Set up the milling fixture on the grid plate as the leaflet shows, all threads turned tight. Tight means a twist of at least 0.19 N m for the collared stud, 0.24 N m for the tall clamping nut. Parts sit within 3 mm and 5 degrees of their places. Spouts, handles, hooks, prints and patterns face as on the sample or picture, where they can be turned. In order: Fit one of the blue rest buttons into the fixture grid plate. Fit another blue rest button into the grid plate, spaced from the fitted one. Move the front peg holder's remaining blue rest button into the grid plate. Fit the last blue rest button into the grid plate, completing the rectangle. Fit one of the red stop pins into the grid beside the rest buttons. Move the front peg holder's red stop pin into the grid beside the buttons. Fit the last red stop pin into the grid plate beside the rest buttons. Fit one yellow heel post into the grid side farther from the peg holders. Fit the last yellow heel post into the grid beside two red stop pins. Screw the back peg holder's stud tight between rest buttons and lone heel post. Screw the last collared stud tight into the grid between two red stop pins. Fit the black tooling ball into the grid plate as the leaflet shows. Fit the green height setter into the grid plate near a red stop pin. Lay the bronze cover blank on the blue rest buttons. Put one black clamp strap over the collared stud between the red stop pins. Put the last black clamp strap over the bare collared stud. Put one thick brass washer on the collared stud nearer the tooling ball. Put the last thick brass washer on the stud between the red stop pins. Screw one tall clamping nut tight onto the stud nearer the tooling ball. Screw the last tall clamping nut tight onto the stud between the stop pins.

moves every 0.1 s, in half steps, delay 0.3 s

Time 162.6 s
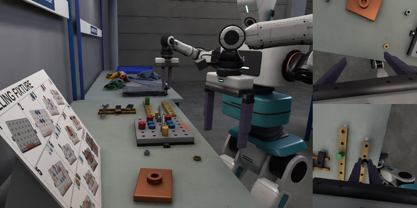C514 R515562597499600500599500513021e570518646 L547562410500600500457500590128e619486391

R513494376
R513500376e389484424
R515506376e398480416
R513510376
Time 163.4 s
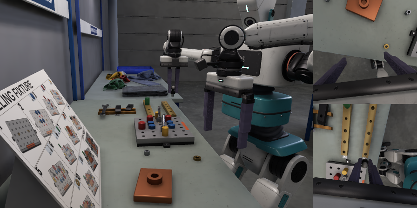C514 R521558543500600501599500513021e522511618 L547562410500600500457500590128e619486391

R512524377
R512526377
R512530379
R509532381
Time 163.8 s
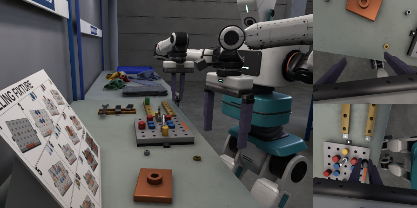C514 R525562516500600501599500513021e508510590 L547562410500600500457500590128e619486391

R509534387
R508534395
R506532415
R503530436
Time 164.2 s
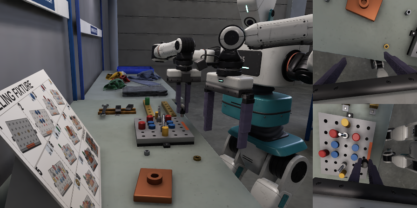C514 R528569490501600501599499513021e505511563 L547562410500600500457500590128e619486391

R500528458
R499524478
R499512491
R499504497
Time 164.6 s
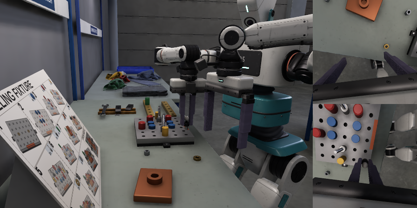C514 R530575473500600501599499513021e508514545 L547562410500600500457500590128e619486391

hold
hold
R499502502
R499508502
R499514502
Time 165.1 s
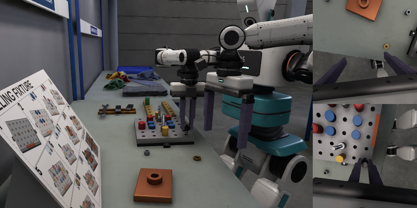C514 R530578471500600500599500513021e509515543 L547562410500600500457500590128e619486391

R499516502
R500518500
R500524500
R500530500
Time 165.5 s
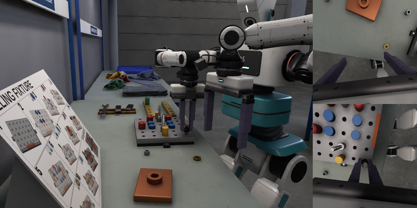C514 R530580471500600500599500513021e509516543 L547562410500600500457500590128e619486391

R499532502
R499522502
R499510502
hold
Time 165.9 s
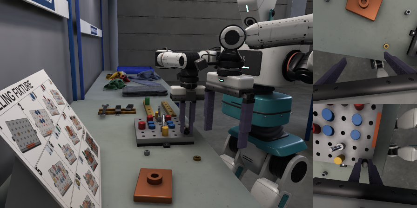C514 R530582471500600500599500513021e509517543 L547562411500600500457500590128e619486391

hold
R500522500
R500534500
R499534502
R499528502
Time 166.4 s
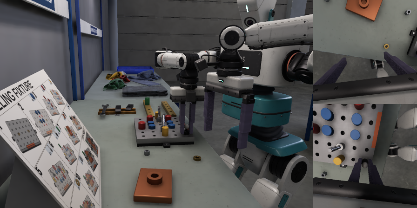C514 R530582471500600500599500513021e509518544 L547562410500600500457500590128e619486391

R499516502
R499504502
R499502502
hold
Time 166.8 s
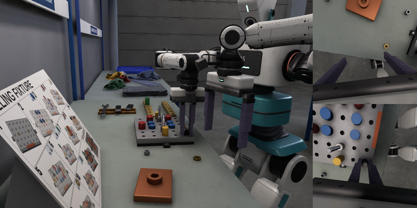C514 R530583471500600499599500513021e509518544 L547562411500600500457500590128e619486391

hold
hold
R499502502501500498511
hold
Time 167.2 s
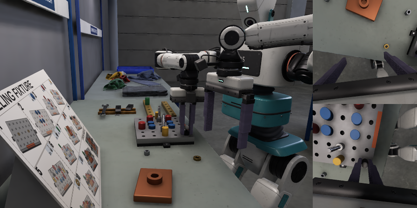C514 R530583471500600499599500513021e509518544 L547562410500600500457500590128e619486391

hold
hold
hold
hold
R501482498
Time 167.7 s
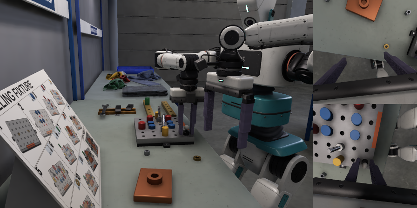C514 R529583471500600500599500513032e509518544 L547562410500600500457500590128e619486391

R501462498
R500446500
R499440504502500501509
R492452523
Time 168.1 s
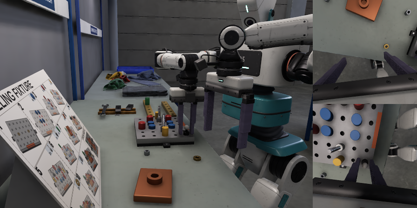C514 R529582471500600500599500513032e509517544 L547562410500600500457500590128e619486391

R485470550
R474482576
R467488597
R465490609500500500500
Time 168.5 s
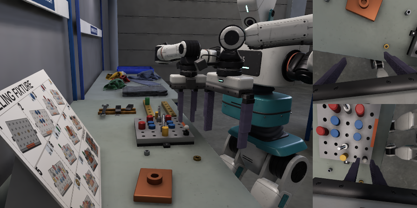C514 R529570473500600500599500513041e509511545 L547562410500600500457500590128e619486391

R464492612
R462496612
R462498612
R463498614e528500617
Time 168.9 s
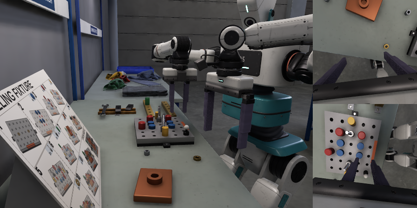C514 R522566493500600499599500513041e505511566 L547562410500600500457500590128e619486391

R463500614
R462500612
R462502612
R461504614
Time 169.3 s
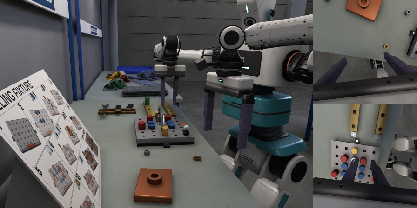C514 R513566519500600499599500513041e508512593 L547562410500600500457500590128e619486391

R461504614
R462504612
R462506612
R462508612
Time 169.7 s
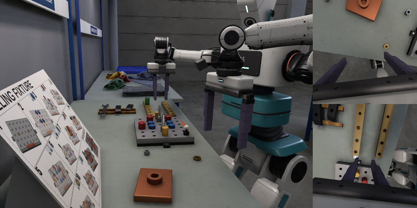C514 R505566544500600499599500513041e520515616 L547562410500600500457500590128e619486391

R462508610
R465512602
R469514591
R475518574
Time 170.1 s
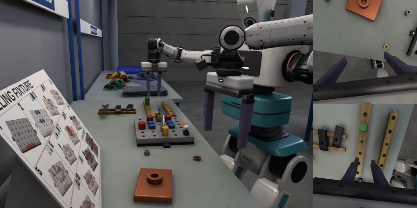C514 R496567569500600499599500513041e536516631 L547562410500600500457500590128e619486391

R481526555
R490540528
R497550508
R500544500
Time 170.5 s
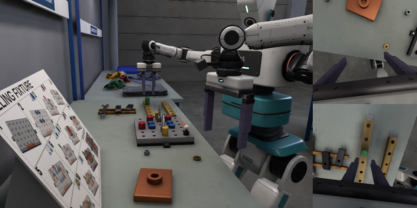C514 R489570589500600499599500513041e546516638 L547562410500600500457500590128e619486391

R500530500
R502516501
hold
hold
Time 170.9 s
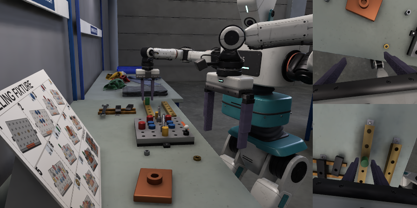C514 R488581593500600500599500513041e548517639 L547562410500600500457500590128e619486391

hold
R498498499500500500492
R496498499500500500460
hold
hold
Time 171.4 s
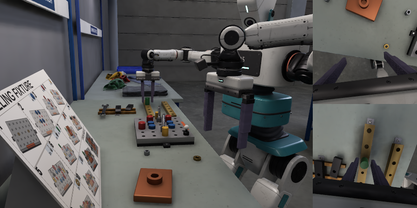C514 R488582593500600500599500513041e548517639 L547562410500600500457500590128e619486391

hold
hold
hold
R500498500
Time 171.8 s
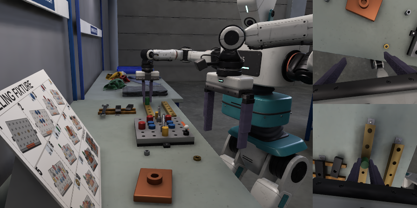C514 R488582593500600500599500513026e548517639 L547562410500600500457500590128e619486391

R500484500
R500464500
R499450496
R499444485
R500456462
R501472435
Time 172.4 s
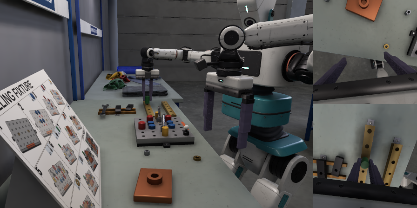C514 R488578593500600500599500513025e547517639 L547562410500600500457500590128e619486391

R499482409e443498462
R499484392e432492451 Le502496501
R502488384e429492442
R500488382e428496433
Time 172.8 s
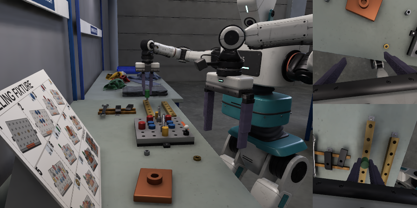C514 R488569585500600500599500513025e541517635 L547562410500600500457500590128e619486391

R500492382e432492426
R500494382
R500494382
R500496382
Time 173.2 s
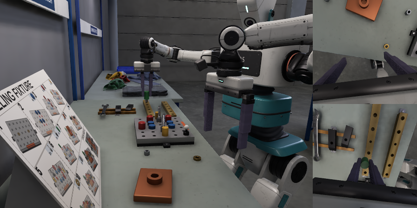C514 R488566560500600501599500513025e525515622 L547562410500600500457500590128e619486391

R500498382
R502498382
R502500382
R500500382
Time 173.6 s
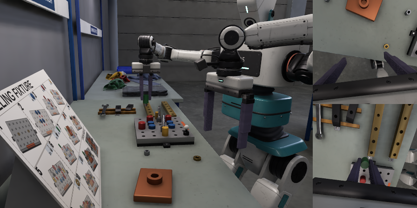C514 R488565533500600501599500513025e512514602 L547562410500600500457500590128e619486391

R500502382
R500502384
R499504386
R498506387
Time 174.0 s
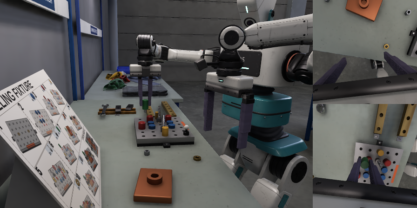C514 R489565507501600501599499513025e505513578 L547562410500600500457500590128e619486391

R498510400
R499512417
R499518441
R498526463
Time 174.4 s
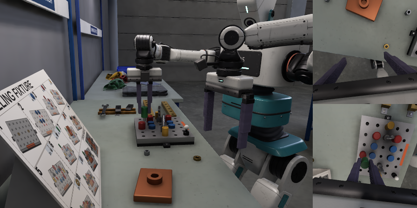C514 R489567481501600501599499513025e507512552 L547562410500600500457500590128e619486391

R496530482
R498524495
R499512502
hold
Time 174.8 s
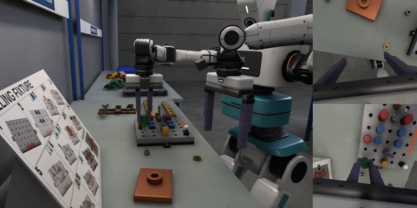C514 R489571467500600501599500513025e511513538 L547562410500600500457500590128e619486391

hold
hold
R501502498
R501508498
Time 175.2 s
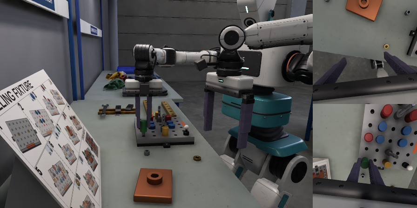C514 R489575466500600500599500513025e511515537 L547562410500600500457500590128e619486391

R500516500
R500520500
R500522500
R500526500
R500530500
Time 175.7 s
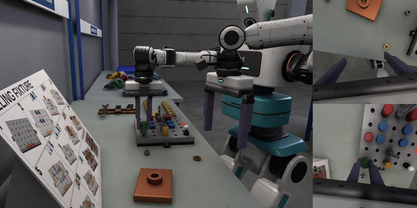C514 R489577466500600500599500513025e511516537 L547562410500600500457500590128e619486391

R500528500
R500518500
R500506500
R500504500
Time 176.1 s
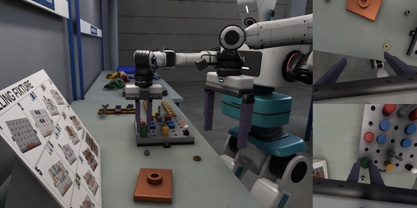C514 R489580466500600500599500513025e511517537 L547562411500600500457500590128e619486391

hold
hold
hold
R500520500
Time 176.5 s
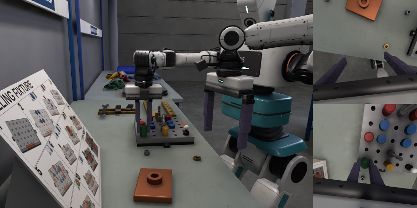C514 R489580466500600500599500513025e511517537 L547562410500600500457500590128e619486391

R500536500
R500540500
R500538500
R500522500
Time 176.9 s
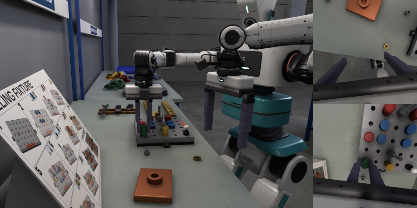C514 R489580466500600500599500513025e511517537 L547562411500600500457500590128e619486391

R500506500
R500504500
hold
hold
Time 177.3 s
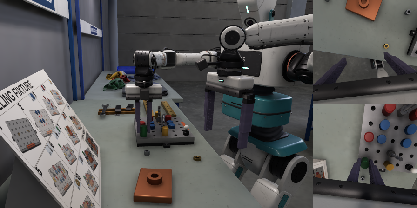C514 R489580466500600500599500513025e511517537 L547562411500600500457500590128e619486391

hold
R500500500
hold
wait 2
R500500500500500500511
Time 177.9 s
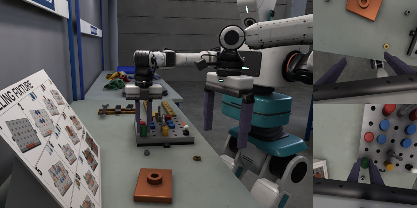C514 R489580466500600500599500513025e511517537 L547562410500600500457500590128e619486391

hold
hold
hold
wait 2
R500484500
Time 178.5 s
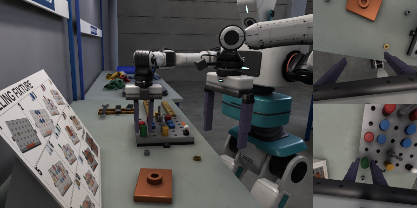C514 R489580466500600500599500513036e511517538 L547562410500600500457500590128e619486391

R500464500
R500442506
R498428518
R491430545
R486440573
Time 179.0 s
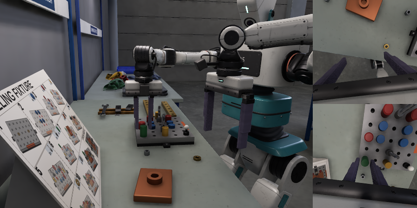C514 R489574466500600500599500513036e511515537 L547562410500600500457500590128e619486391

R481456599
R478470613
R476484619e488488614
R476494621e497488613
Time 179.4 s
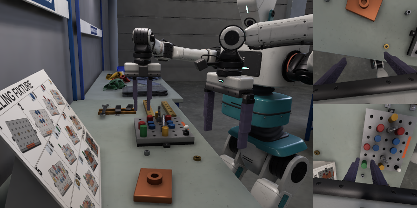C514 R486560478499600500599501513036e508508546 L547562410500600500457500590128e619486391

R479504616e503500602
R481512605
R483518587
R487520568
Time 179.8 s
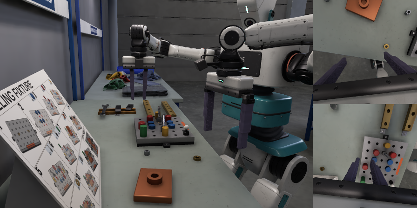C514 R481556505499600499599501513036e505506571 L547562410500600500457500590128e619486391

R493520544
R496518524
R497512509
hold
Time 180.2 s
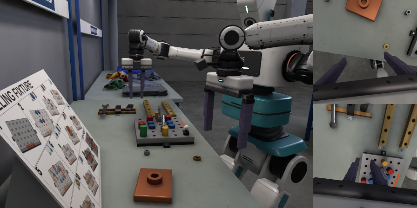C514 R478560523500600499599500513036e508509589 L547562410500600500457500590128e619486391

R500500500
hold
B501500499
B507500490
B517500473
R497502503 L496502501 B528499456
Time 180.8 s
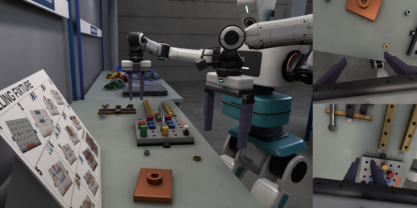C514 R478562525500600500599500513036e508510592 L547562410500600500457500590128e619486391

B536498445
B539498441
L497500501 B536498445
B528499456
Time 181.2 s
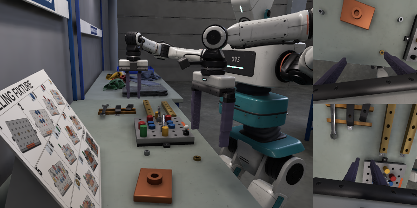C514 R472562533500600500600500506036e508510597 L533562413499600500464500593128e603486389

L502498501 B517499472
R503498499 L505498498
R503498497
hold
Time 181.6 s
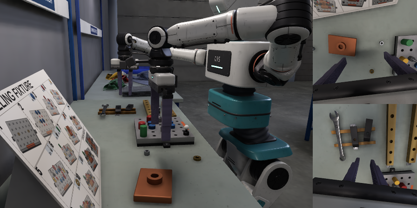C514 R461563552500600500599500489036e507510609 L500562424500600500480500598128e566486388

L500500500
hold
hold
hold
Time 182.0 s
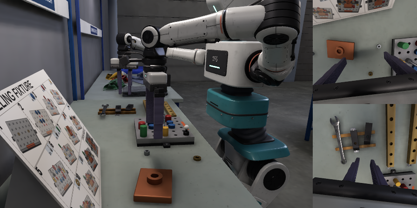C514 R461562553500600500599500487036e508510611 L498562425500600500482500598128e563486388

R501490511500500500507 L501490492500498500460
R504484527500498500500 L501482479500496500460
R508496551 L502486458500490500460e517520482
R511516573500496500500 L503496436500484500500
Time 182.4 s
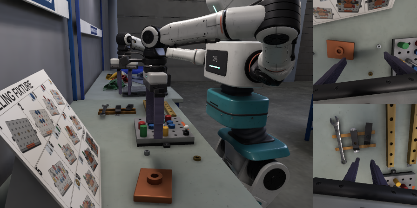C514 R461562554500600500599500487036e508510611 L498561425500600500481500598128e564486388

R512540582 L503514417500478500460
R511554578500496500500 L503530410498478499460
R508560556 L503544418498480499500e520540479
R504558533501498498500 L501552435500484500500e515540482
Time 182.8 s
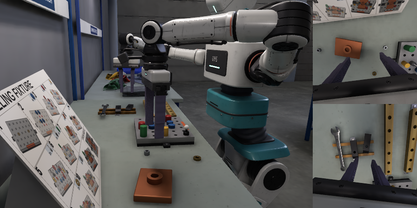C514 R463563567500600500599500490043e513511618 L499560414499600501472499596089e567489385

R501546515 L501552454500490500500
R500530506 L501546473498494499500
R501516503 L499536489497496501500
L499524496
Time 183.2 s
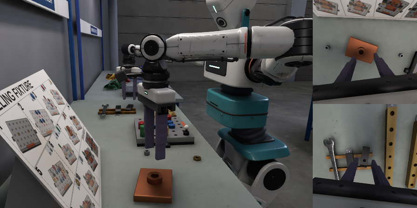C514 R464576578500600500600500491043e520516626 L499570397500600501459499591060e572497380

L501512498
hold
hold
hold
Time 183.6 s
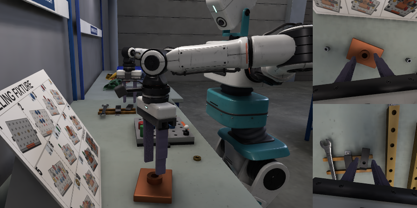C514 R464579578500600500600500491043e521517627 L499577395500600500457500590060e572501379

L500514500
L502528501
L502534501
L500532500
L500526500
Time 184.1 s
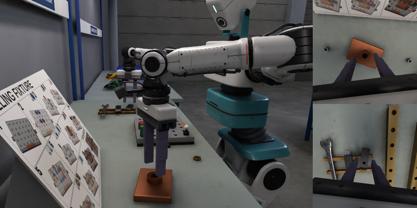C514 R464579578500600500600500491043e521517627 L499578395500600500457500590060e572501379

L500520500
hold
hold
hold
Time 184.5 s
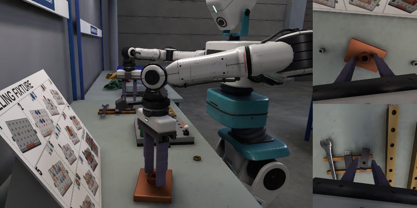C514 R464579578500600500600500491043e521517627 L500585395500600500457500590060e572503379

L500500500500500500460
L500500500500500500460
L500500500500500500460
hold
L500500500500500500460
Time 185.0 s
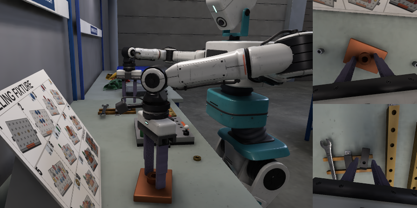C514 R464579578500600500600500491043e521517627 L499586395500600500457500590060e572504379

L500500500500500500490
L500490500500500500490
L500474500500500500490
L499446502
R501498503 L495414509499502502500e504468506
